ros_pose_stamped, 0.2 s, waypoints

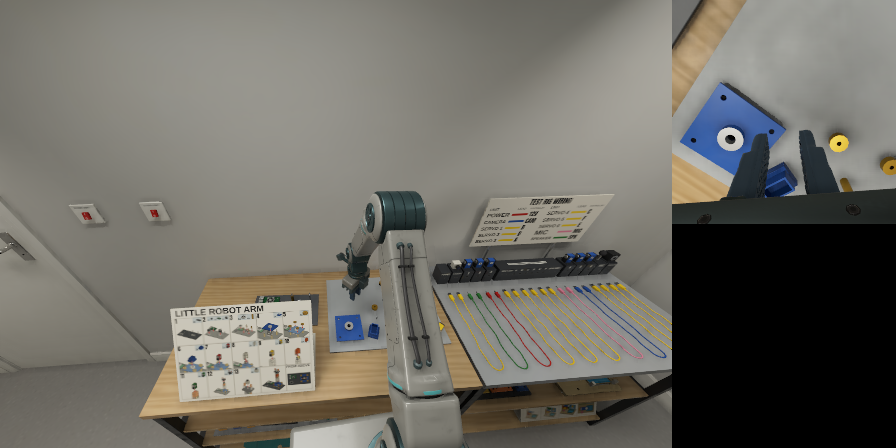R 566 -7 123, 0 0 -100, 65 -76 0, 25. Base. Camera 11 139 858, 81 -10 -57, -12 -99 0
pose: {position: {x: 0.5664, y: -0.0067, z: 0.1233}, orientation: {x: 0.939, y: 0.345, z: 0.000, w: 0.002}}
gripper: {position: 0.0249}
base: {forward: 0.0000, left: 0.0000, turn_left: 0.000}

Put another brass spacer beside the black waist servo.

pose: {position: {x: 0.5485, y: -0.0618, z: 0.1262}, orientation: {x: 0.939, y: 0.344, z: -0.001, w: 0.002}}
